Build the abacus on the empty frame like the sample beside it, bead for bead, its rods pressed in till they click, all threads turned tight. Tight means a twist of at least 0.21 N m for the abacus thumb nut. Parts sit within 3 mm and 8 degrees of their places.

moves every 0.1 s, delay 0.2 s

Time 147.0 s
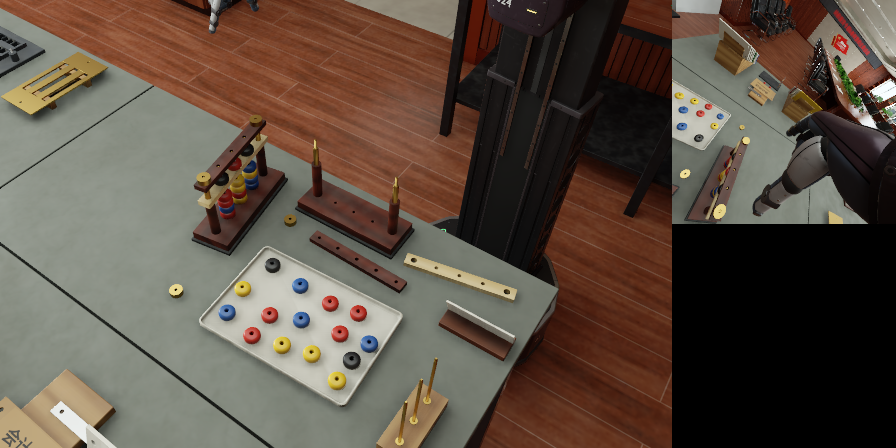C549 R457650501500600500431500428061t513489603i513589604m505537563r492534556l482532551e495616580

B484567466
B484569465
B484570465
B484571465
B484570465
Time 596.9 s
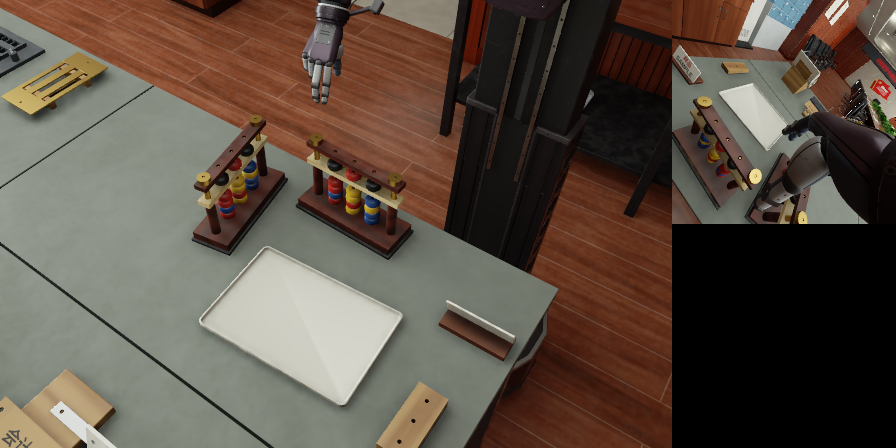C549 R497686501500600500465500406080t513493604i520586605m505586605r492534555l482532550e516648588

done
